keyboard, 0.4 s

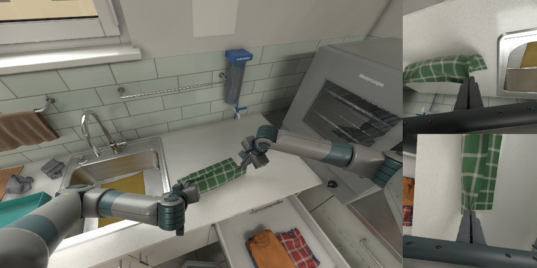R 210 652 438, -8 97 21, -34 -23 91, 2. L -64 645 322, 7 74 67, -96 23 -16, 2. Base. Head 3 45. Camera 1669, 0 71 71, 100 0 0

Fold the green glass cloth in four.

R> a12 f15 w25 k8 q2 l4 x2 L> a11 f17 w25 k13 q4 l2 x2
